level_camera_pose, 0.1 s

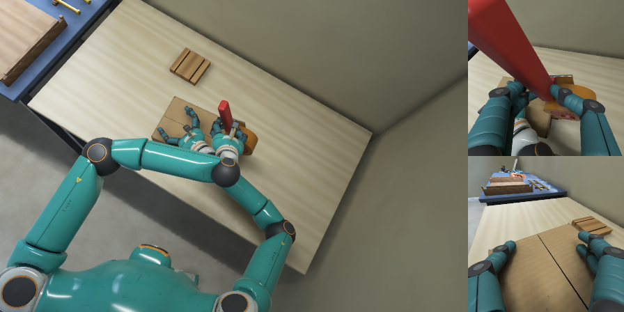R -88 1096 468, -55 36 75, 78 -8 61, 98, tips 0 -58 146, 12 58 147, -12 57 147. L 87 943 393, 9 62 78, 96 14 -23, 16, tips 0 14 142, 12 -22 150, -12 -17 148. Base. Camera 1991, 10 95 30, 99 -11 0
R478774367445536575578492561098t500500500i500500500m500500500 L522736348509562578596514477016t500500500i500500500m500500500 B500500500

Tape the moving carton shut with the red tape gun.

R478777367446538575578492562109t500490498i500500499m500501500 L517733351514563576597507477001t500479491i500531486m500525488
